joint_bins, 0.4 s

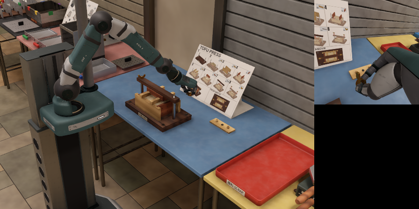R joints -66 25 112 0 37, 273 558 1012, -25 33 -91, 79 61 1, 4, tips 16 34 124, 15 60 126, 7 45 63. Torso joints 653. Base. Camera 1528 -643 1965, -68 53 -51, 62 78 -1

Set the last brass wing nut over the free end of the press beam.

119 99 168 118 128 0 128 128 128 128 128 128 128 128 128 128 128 128 128
